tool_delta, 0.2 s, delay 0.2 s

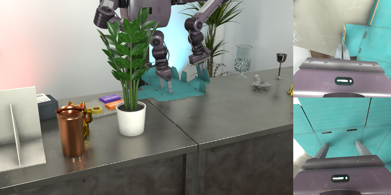R 100 587 1682, 18 98 7, -38 0 92, 89. L 310 527 1768, 24 96 11, -89 27 -38, 2. Base. Camera 603, 0 36 93, 100 1 0

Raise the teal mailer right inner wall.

R503501508500500500500 L499544437500501501498 B500500499
